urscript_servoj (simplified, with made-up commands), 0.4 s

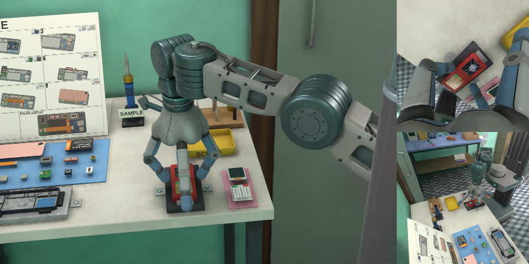R joints 50 -99 55 35 33 90 116, 527 237 45, 0 0 -100, -17 -99 0, 53, tips 0 -36 157, 124 0 138, 0 36 157, -124 0 138. Torso joints 458. Base. Camera -378 407 705, 83 -19 -52, -25 -97 -4
servoj([0.8656, -1.7363, 0.9634, 0.6043, 0.5835, 1.5750, 2.0253])
rq_move(170)
set_thumb([0.000, -0.036, 0.157])
set_index([0.124, 0.000, 0.138])
set_middle([0.000, 0.036, 0.157])
set_ring([-0.124, 0.000, 0.138])
set_torso([0.458])
set_base([0.000, 0.000, 0.0000])

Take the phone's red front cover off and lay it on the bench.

servoj([0.8863, -1.7565, 0.9969, 0.5698, 0.5884, 1.5755, 2.0191])
set_thumb([0.000, -0.037, 0.157])
set_index([0.125, 0.000, 0.138])
set_ring([-0.125, 0.000, 0.138])
